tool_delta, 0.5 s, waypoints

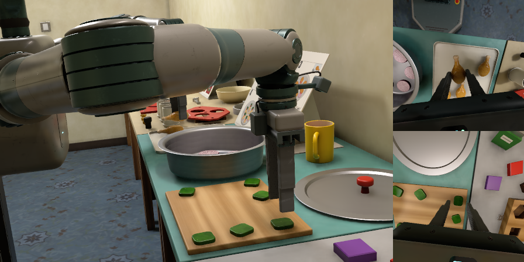R 126 325 779, 0 100 0, 15 0 -99, 52. L -76 298 1448, 0 100 0, -44 0 90, 44. Base. Camera 391, -2 24 97, 100 7 0

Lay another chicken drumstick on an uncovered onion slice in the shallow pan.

R501501500500500502500 L505379478500500401497 B500500500
